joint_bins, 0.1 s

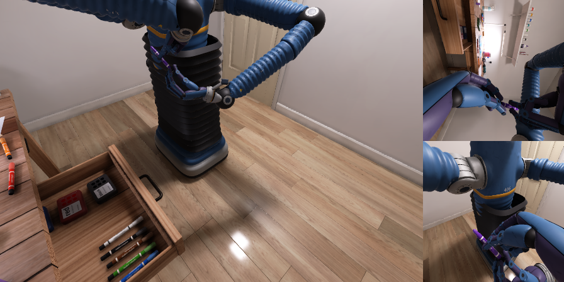R joints -38 119 47 133 152 -89 -51, 331 -300 315, -56 -38 -74, -52 85 -4, 0, tips 16 36 144, 15 55 142, 6 37 67, -9 36 57. L joints 95 9 -120 108 52 51 158, 365 -280 265, -68 -27 68, -4 95 32, 11, tips 14 -27 144, 24 -52 142, 6 -52 143, -10 -47 138. Torso joints 231. Camera 1012 -649 583, -55 48 -68, 66 76 0

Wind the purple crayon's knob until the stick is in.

128 128 128 128 128 128 128 0 128 128 128 128 128 128 128 128 128 128 128 128 114 130 137 128 134 130 94 50 128 128 128 128 127 128 128 127 128 128 125 128 128
